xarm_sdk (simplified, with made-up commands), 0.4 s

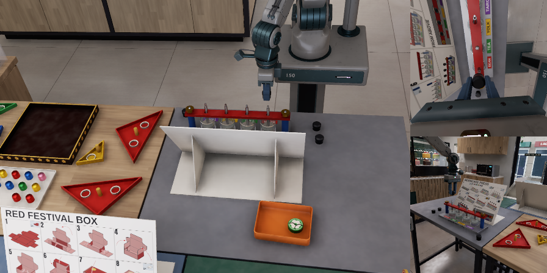R 458 -128 196, -1 0 -100, -100 -2 1, 28. Base. Camera 1677 3 1202, -69 -20 -69, -19 98 -10
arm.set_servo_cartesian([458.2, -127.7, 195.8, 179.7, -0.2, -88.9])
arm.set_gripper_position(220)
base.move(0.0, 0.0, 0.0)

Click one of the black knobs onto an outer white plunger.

arm.set_servo_cartesian([456.4, -124.6, 158.9, 179.6, -0.1, -88.9])
arm.set_gripper_position(0)
